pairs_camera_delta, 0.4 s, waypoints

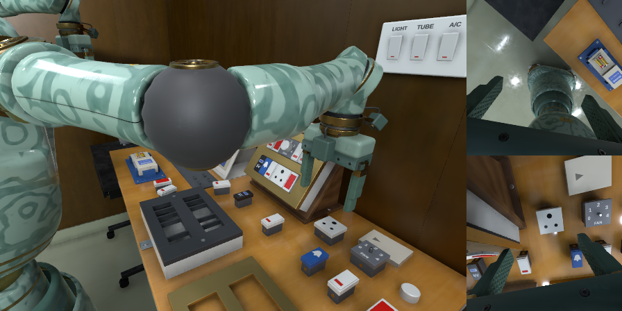R 178 69 472, -3 92 39, 55 34 -76, 90. L -490 -254 799, 0 92 38, 87 19 -46, 110. Base. Camera 350, 0 -92 -38

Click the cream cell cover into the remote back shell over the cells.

R: position x=+1 y=+2 z=+2 rotation rx=+0.1 ry=+0.1 rz=+0.4 grip=+1 | L: position x=+2 y=+0 z=+1 rotation rx=-0.2 ry=-0.1 rz=+0.2 | base forward=+0 left=-1 turn_left=-0.1
